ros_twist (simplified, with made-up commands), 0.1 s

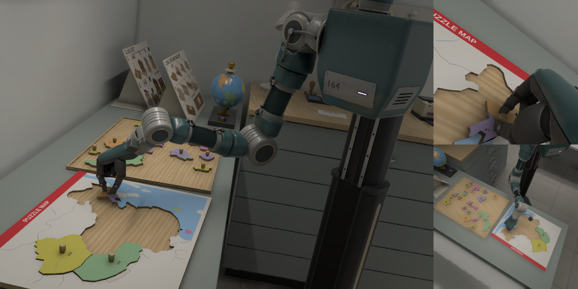R 469 -382 39, 1 -2 -100, 60 -80 2, 1, tips 15 36 125, 16 59 126, 6 44 65, -10 42 58, -22 41 52. Base. Camera 959 545 564, -64 -70 -33, -76 63 14

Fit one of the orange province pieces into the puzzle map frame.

twist: {linear: {x: 0.000, y: 0.000, z: 0.000}, angular: {x: 0.00, y: 0.00, z: 0.00}}
gripper: {position: 0.000}
thumb: {thumb_x: 0.000, thumb_y: 0.000, thumb_z: 0.000}
index: {index_x: 0.000, index_y: 0.000, index_z: 0.000}
middle: {middle_x: 0.000, middle_y: 0.000, middle_z: 0.000}
ring: {ring_x: 0.000, ring_y: 0.000, ring_z: 0.000}
little: {little_x: 0.000, little_y: 0.000, little_z: 0.000}
cmd_vel: {linear: {x: 0.000, y: 0.000}, angular: {z: 0.00}}
